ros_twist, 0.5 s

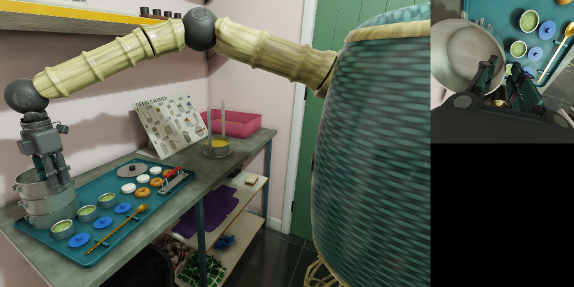R 853 207 154, 0 0 -100, -100 1 0, 30. Base. Camera 192 504 471, 42 -83 -37, -90 -44 -3

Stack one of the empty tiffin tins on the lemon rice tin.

twist: {linear: {x: 0.001, y: 0.001, z: -0.001}, angular: {x: 0.00, y: 0.00, z: 0.00}}
gripper: {position: 0.000}
cmd_vel: {linear: {x: 0.000, y: 0.000}, angular: {z: 0.000}}
